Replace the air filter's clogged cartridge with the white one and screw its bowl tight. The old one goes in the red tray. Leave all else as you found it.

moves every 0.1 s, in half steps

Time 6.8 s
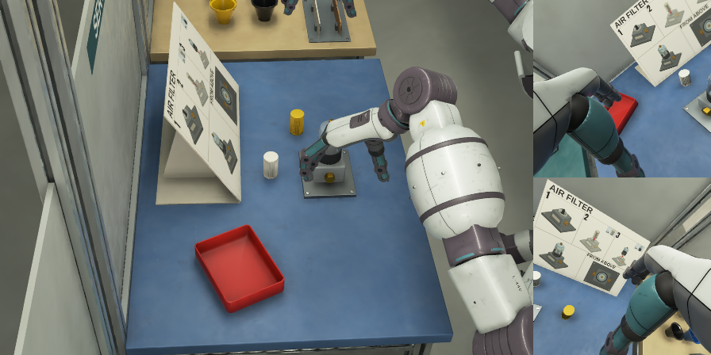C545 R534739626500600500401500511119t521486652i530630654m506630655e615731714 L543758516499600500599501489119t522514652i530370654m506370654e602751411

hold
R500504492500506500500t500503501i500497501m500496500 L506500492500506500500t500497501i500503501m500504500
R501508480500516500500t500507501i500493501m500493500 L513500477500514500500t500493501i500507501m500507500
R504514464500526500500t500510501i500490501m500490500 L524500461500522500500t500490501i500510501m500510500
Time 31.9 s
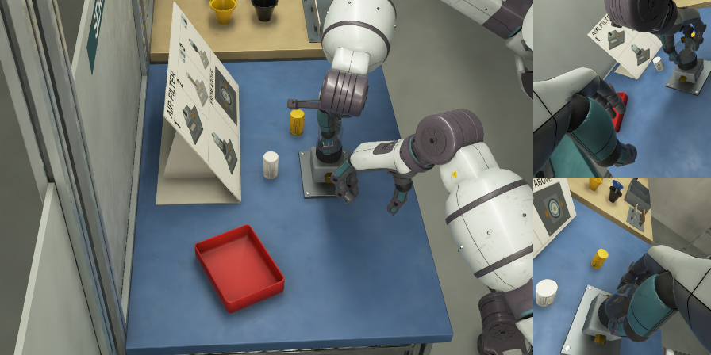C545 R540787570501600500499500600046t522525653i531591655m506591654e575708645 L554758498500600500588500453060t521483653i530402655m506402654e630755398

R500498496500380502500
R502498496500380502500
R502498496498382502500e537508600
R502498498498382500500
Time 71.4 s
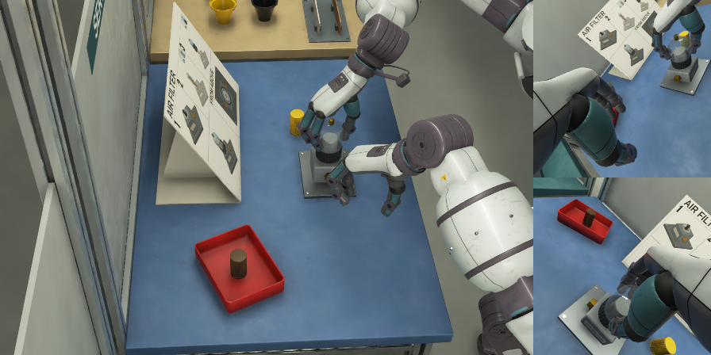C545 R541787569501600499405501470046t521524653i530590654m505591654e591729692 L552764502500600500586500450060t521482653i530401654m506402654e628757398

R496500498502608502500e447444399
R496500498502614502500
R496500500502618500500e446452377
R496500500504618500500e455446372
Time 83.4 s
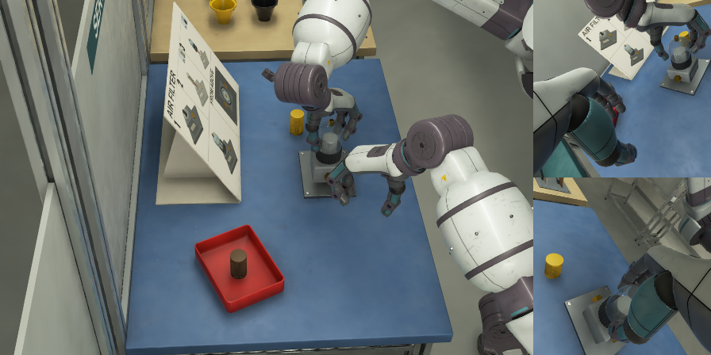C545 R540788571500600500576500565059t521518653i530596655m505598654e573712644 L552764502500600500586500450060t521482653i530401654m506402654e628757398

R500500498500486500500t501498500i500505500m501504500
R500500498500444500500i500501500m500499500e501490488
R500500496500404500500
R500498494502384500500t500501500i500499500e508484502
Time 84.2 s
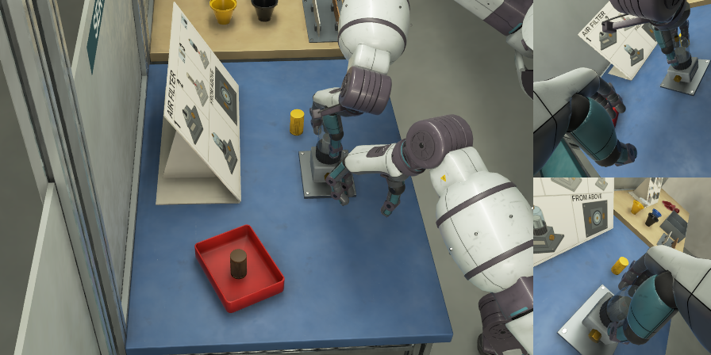C545 R539788570501600500461500592060t521518653i530599655m505598654e578704648 L552764502500600500586500450060t521482653i530401654m506402654e628757398

R504498498500380502500
R504502500498380500500
R502502502498382500500
R504500502498384500500e548540626
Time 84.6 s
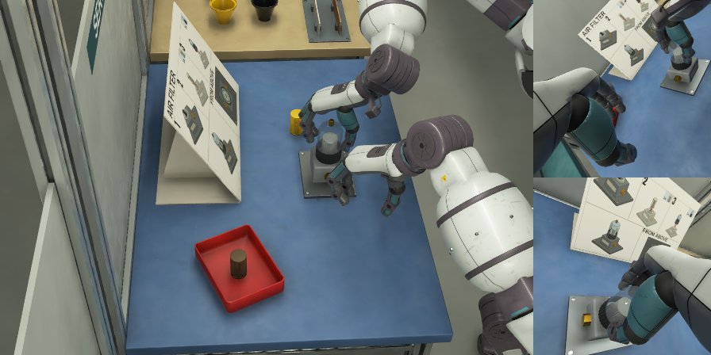C545 R540788569501600501406500534060t521518653i530599655m505598654e584708668 L552764502500600500586500450060t521482653i530401654m506402654e628757398

R506498500496386502500
R506500502496392500500
R504502504496400500500e545562598
R500502504496408500500
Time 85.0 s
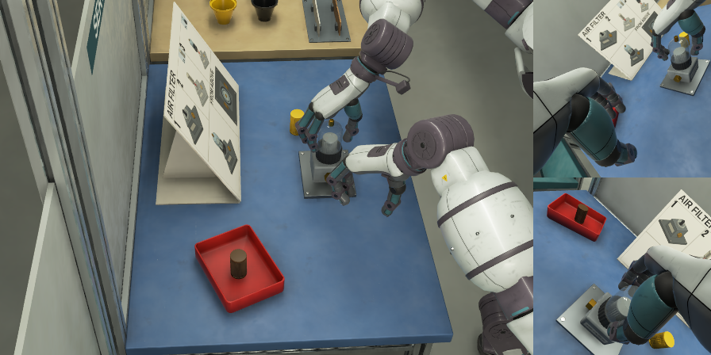C545 R541788569500600502407500462060t521518653i530599655m505598654e593718689 L552764502500600500586500450060t521482653i530401654m506402654e628757398

R500500502496416498500
R500502502496422498500e518550543
R500500502496432498500t500503500i500496500m500496500
R500500502496450498500t500507500i500493500m500493500
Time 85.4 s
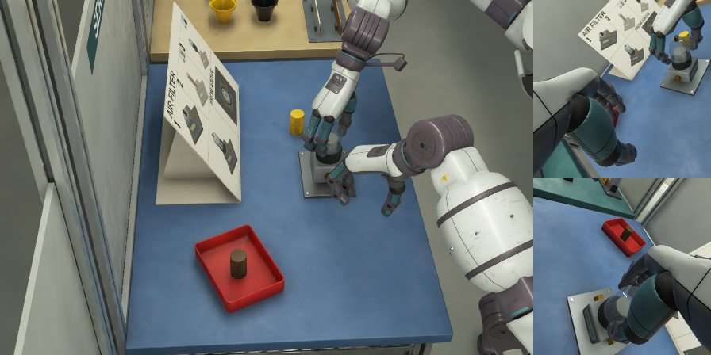C545 R541788569500600501438500422057t521519653i530597655m505596654e596727697 L552764502500600500586500450060t521482653i530401654m506402654e628757398

R500500502498470498500t500510500i500490500m500490500
Rt500499500i500494500m500495500
Ri500494500m501500500
Rt500512498i500492498m501496498
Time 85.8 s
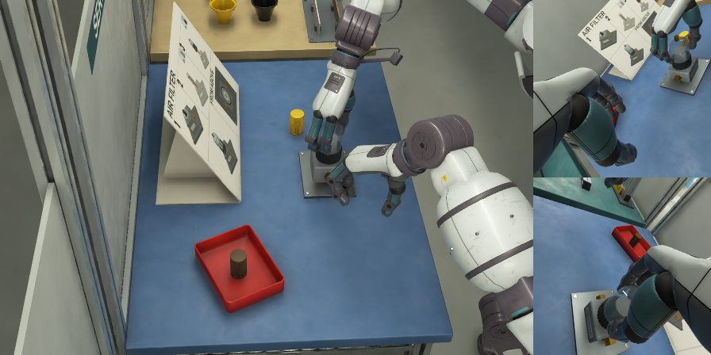C545 R541787569500600500445500417051t522519653i530590655m506591655e596730698 L552764502500600500586500450060t521482653i530401654m506402654e628757398

R498502500500516500500t501528494i500484496m501492497
R500502500500544500500t503538490i499477493m500488496e498488492
R500500498500566500500e483510485
R498500498500580500500t503536491i499476493m500487497e469530480
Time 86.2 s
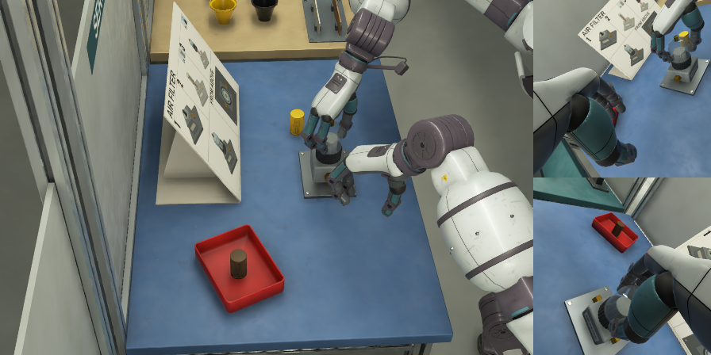C545 R541788569501600500421501438046t521523653i530589654m505590654e595730697 L552764502500600500586500450060t521482653i530401654m506402654e628757398

R496500498500588502500
R496500496502596502500
R498500496502604502500
R496500498502608500500e445450397
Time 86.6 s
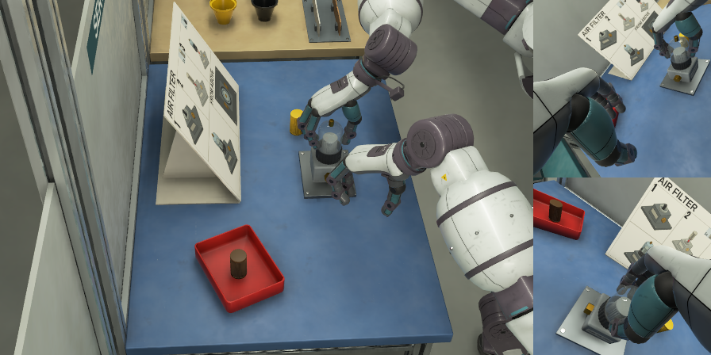C545 R540788569501600499400501502046t520523653i531588654m505590654e587728686 L552764502500600500586500450060t521482653i530401654m506402654e628757398

R496500498502610500500
R498500498504612500500e446460383
R498500498504612500500e462438378
R498500498504610500500e484408377
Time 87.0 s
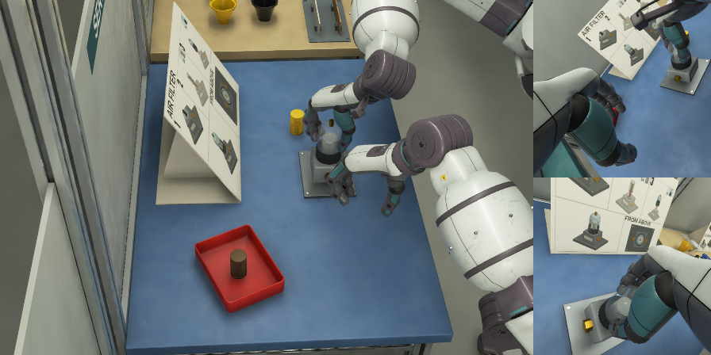C545 R539788570500600498429502571046t519523653i531588654m505590654e578719665 L552764503500600500586500450060t521482653i530401654m506402654e628757398

R498498498504610500500t506536491i499478494e492416386
R500498500504600500500e491450408
R500498500502572498500
R500498498502542498500t510534492
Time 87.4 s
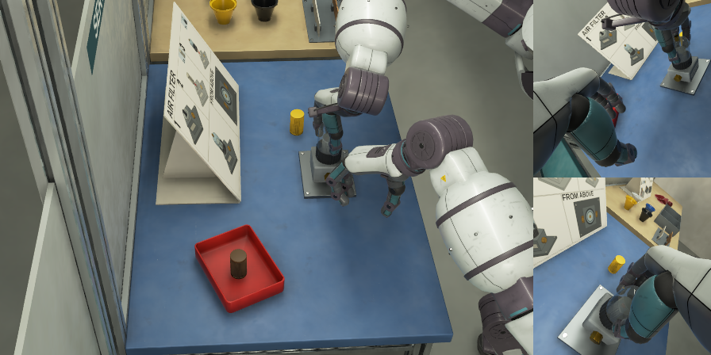C545 R539788570500600499480500598046t514524652i531588654m506592655e576708649 L552764502500600500586500450060t521482653i530401654m506402654e628757398

hold
R504498498t516533492i498480494
Rt517532493
Rt518532493i497481495
Rt515527495i498484496m500488497
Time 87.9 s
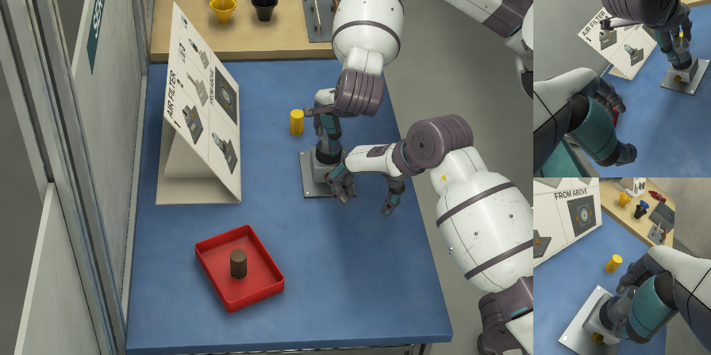C545 R539788570500600500483500599046t514523652i532588654m506592655e575708647 L552764502500600500586500450060t521482653i530401654m506402654e628757398

R504498498500502500500t506512499i499493499m500495499
R504498498500500500500t499500500i501500500m500500501
R504498498500500500500m500501500
Rt500499500i500501500
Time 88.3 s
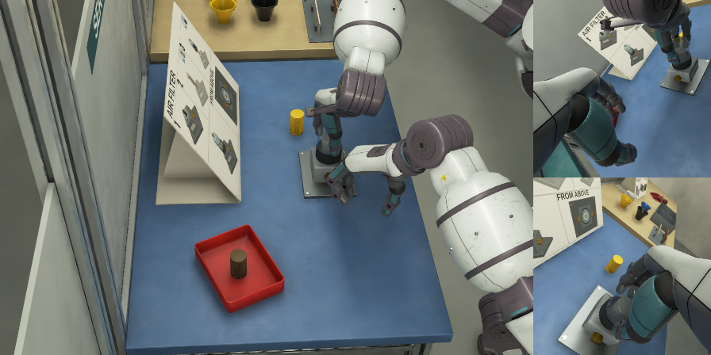C545 R539788570499600500481499598049t513522653i533589655m506593656e576708647 L552764502500600500586500450060t521482653i530401654m506402654e628757398

Rm500500499
Rt500498500i499501500m500501500
R502480500t502495500i499506500m500505500e508484500
R502454500t505493500i498510499m499509499
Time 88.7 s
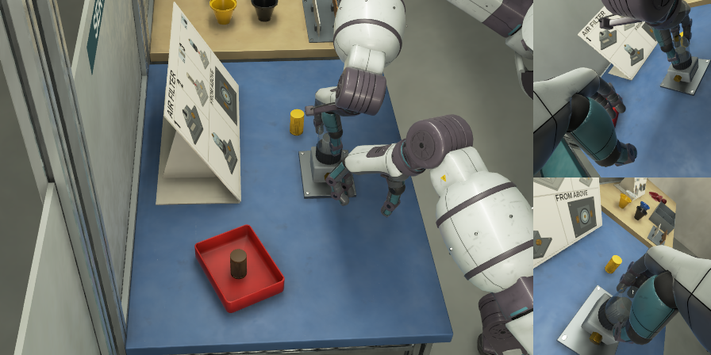C545 R539785570500600500482500598056t514519653i532594655m506597655e576707647 L552764502500600500586500450060t521482653i530401654m506402654e628757398

R502422500t506492500i497514499m499510499
R502406500t505492501i498512500m500510500
R502396508t504491500i500510500m500510500e532452508
R507400520t502490500i500509500m500510500e541446516
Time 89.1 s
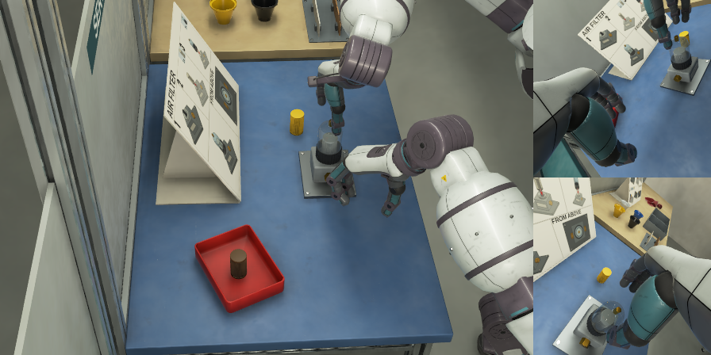C545 R540767571500600500482500598080t520508653i530608655m506610655e581699648 L552764502500600500586500450060t521482653i530401654m506402654e628757398

R520420545t501489500i500510500m500511500e548450542
R534448572t501489500i500511500m500511500e554462567
R539472592t501489500i500511500m500511500e554478585
R539482592500500498500t501489500i500509500m500511500e552488585
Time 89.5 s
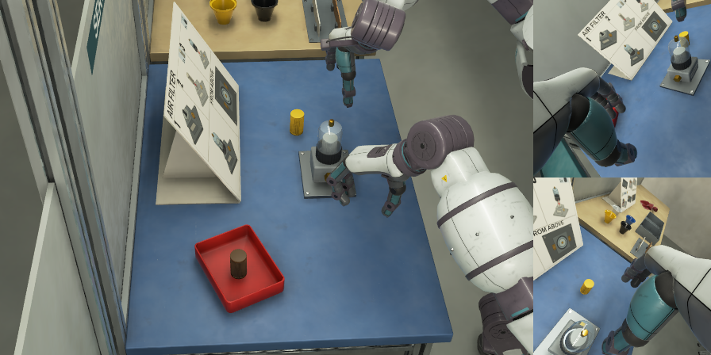C545 R546757585499600500482500598109t521494653i530623655m506624655e591691660 L552764502500600500586500450060t521482653i530401654m506402654e628757398

R532488574500500498500t500490499m500508500e546492570
R523492553i500505499e535496550
R514496529e519498527
Ri500503499
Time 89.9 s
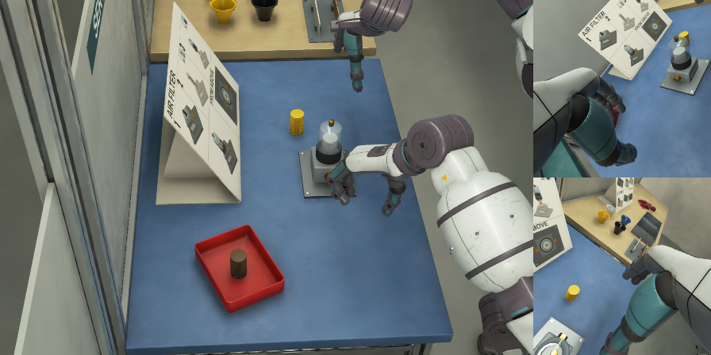C545 R550755595500600500482500598119t521486652i530629654m506630655e599690671 L552764502500600500586500450060t521482653i530401654m506402654e628757398

hold
hold
hold
hold
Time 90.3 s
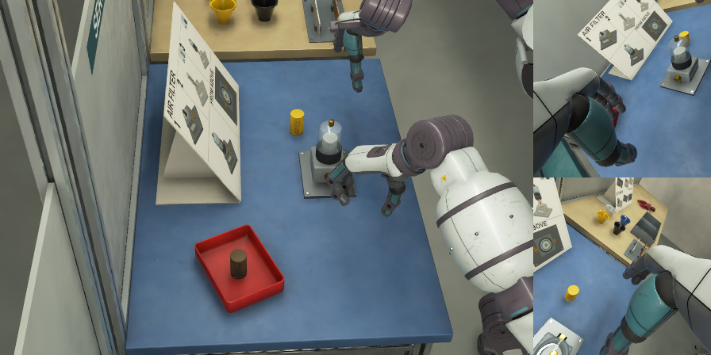C545 R550755595500600500482500598119t521486652i530630653m506630655e599690671 L552764502500600500586500450060t521482653i530401654m506402654e628757398

hold
hold
hold
hold
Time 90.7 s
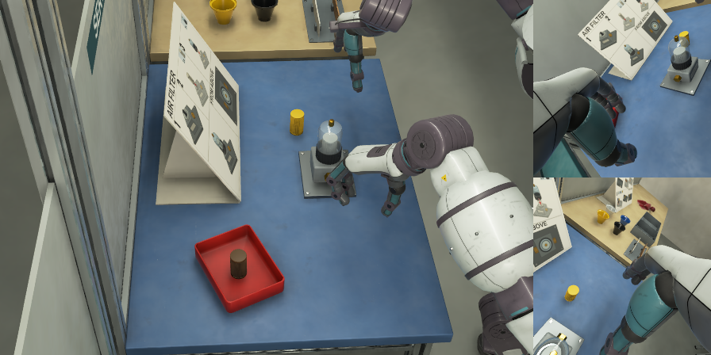C545 R550755595500600500482500598119t521486652i530630653m506630655e599690671 L552764502500600500586500450060t521482653i530401654m506402654e628757398

hold
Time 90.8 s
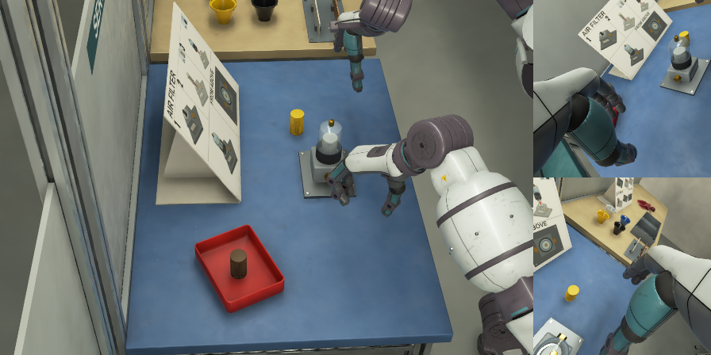C545 R550755595500600500482500598119t521486652i530630653m506630655e599690671 L552764502500600500586500450060t521482653i530401654m506402654e628757398

hold
hold
hold
hold
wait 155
done
